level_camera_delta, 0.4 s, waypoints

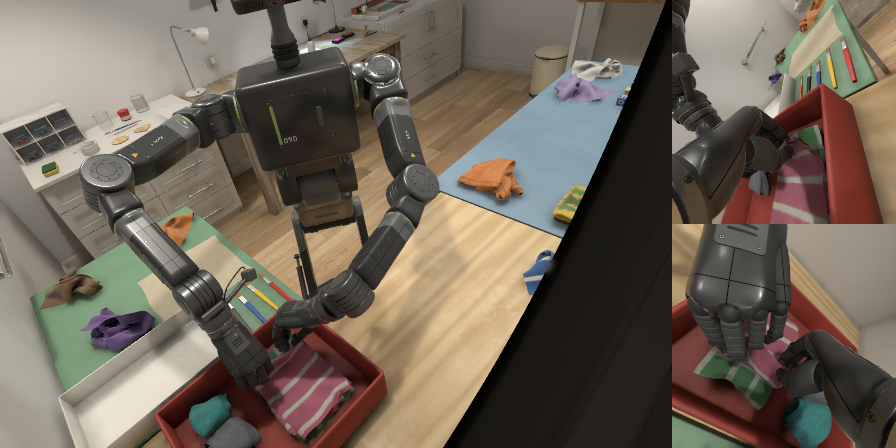R -291 730 427, -11 99 8, 72 14 -68, 0, tips 16 45 121, 22 60 126, 4 58 125, -12 53 122, -28 55 109. L -224 729 489, -34 92 -19, 89 24 -40, 0, tips 17 -42 123, 20 -58 126, 4 -55 125, -12 -49 121, -28 -52 109. Base. Camera 1619, -11 64 76, 99 17 0

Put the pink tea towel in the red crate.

R486525514510501507500t501513494i499486495m500494497r500500500l500500500 L486526514503498499500t501482492i500515494m500505497r500501499l500500500
